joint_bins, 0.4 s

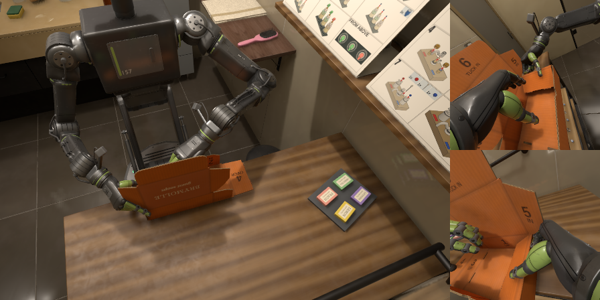R joints 5 22 -11 113 48 -49 43, 489 -96 893, 16 84 -52, 99 -16 5, 69, tips 16 -10 123, 15 105 124, 6 43 74, -10 40 66, -21 39 60. L joints 49 42 -54 111 80 -52 -18, 443 38 938, 8 -30 -95, -32 90 -31, 86, tips 15 2 125, 21 -97 127, 4 -101 126, -12 -100 121, -28 -100 105. Torso joints 417. Base. Camera 963 -26 1734, -55 23 -81, 35 93 3

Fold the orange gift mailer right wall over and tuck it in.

128 128 128 128 128 128 128 145 129 127 128 128 128 128 128 128 128 128 128 128 128 128 128 127 106 130 103 156 134 70 178 128 120 129 128 131 128 128 132 128 128 134 128 128 134 131 128 128 128 128
